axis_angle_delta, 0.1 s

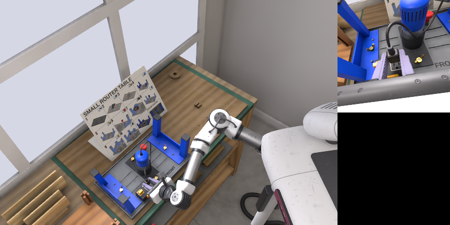R 322 613 111, 66 55 -50, 64 -77 0, 25. Base. Camera -319 560 1392, 62 -6 -78, -14 -99 -4

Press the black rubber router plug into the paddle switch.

position: 0.0 0.0 0.0; gripper: 0.0
